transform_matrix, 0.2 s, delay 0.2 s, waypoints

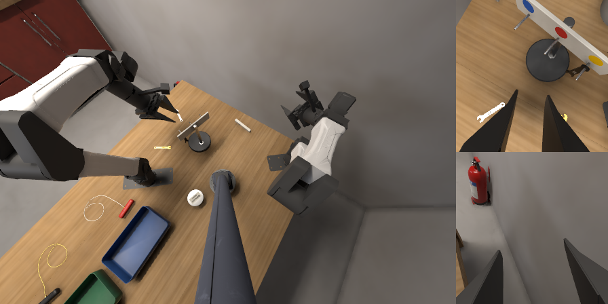R 284 -314 116, 81 16 -56, 45 -77 44, 75. L 240 147 149, -6 -47 -88, -92 37 -14, 34. Camera -105 -7 619, 36 -5 -93, -13 -99 0
right matrix: 0.364 0.455 0.813 0.284 0.616 -0.772 0.156 -0.314 0.698 0.444 -0.561 0.116; gripper: 0.075
left matrix: -0.390 -0.919 -0.058 0.240 -0.803 0.370 -0.467 0.147 0.450 -0.136 -0.882 0.149; gripper: 0.034

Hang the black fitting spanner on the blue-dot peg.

left matrix: -0.579 -0.797 -0.171 0.217 -0.724 0.599 -0.342 0.144 0.376 -0.074 -0.924 0.126
